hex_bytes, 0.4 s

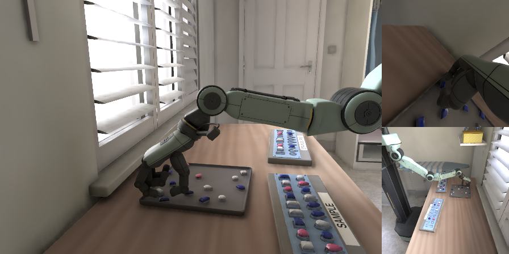R -75 317 633, 0 100 0, -100 0 -9, 14, tips 23 33 129, 23 79 130, 8 52 90, -13 48 80. Base. Camera 333, -1 22 97, 100 3 0

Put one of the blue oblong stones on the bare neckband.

81B8108637E87F6923F297FD83E7FA8087A1805800800800800800800800800800
